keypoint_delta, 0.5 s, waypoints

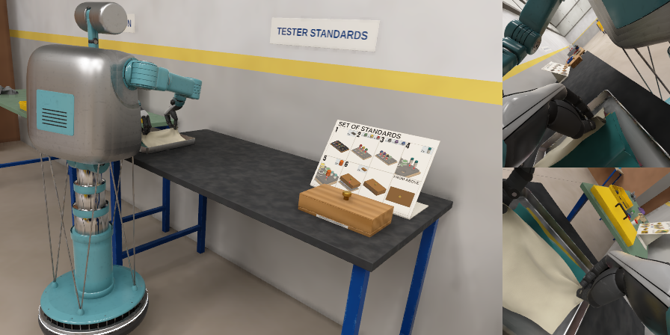R -383 468 2099, 23 97 -3, -80 20 57, 0, tips 15 39 123, 19 54 124, 4 55 124. L -503 468 1937, 16 98 -13, -80 21 57, 0, tips 15 -40 123, 20 -55 123, 3 -51 126. Base. Camera 548, 2 30 95, 100 -8 0

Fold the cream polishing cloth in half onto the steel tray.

R476517518497501504504499499t503522491i501486494m501494497 L476517518499500500499500500t503477490i499510496m502509495
